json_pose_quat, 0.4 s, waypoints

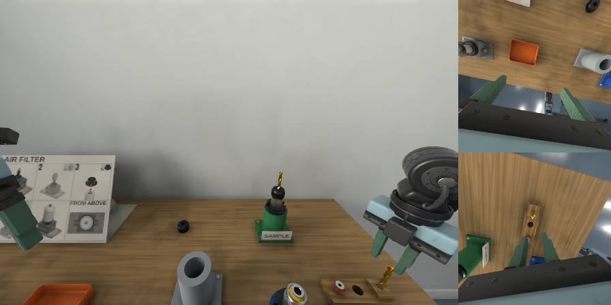R 427 -336 155, -1 0 -100, -90 -44 1, 28. L 370 350 283, -1 -1 -100, 0 -100 1, 110. Head 0 22. Camera 210 0 482, 93 0 -37, 0 -100 0
{"right": {"position": [0.427, -0.336, 0.155], "rotation": [0.001, 0.848, -0.531, -0.003], "gripper": 0.028}, "left": {"position": [0.370, 0.350, 0.283], "rotation": [0.004, 1.000, 0.001, -0.003], "gripper": 0.110}, "head": [0.000, 0.376]}

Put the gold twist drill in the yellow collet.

{"right": {"position": [0.438, -0.371, 0.145], "rotation": [0.003, 0.847, -0.531, 0.000]}, "left": {"rotation": [0.004, 1.000, 0.000, -0.004]}, "head": [0.000, 0.374]}
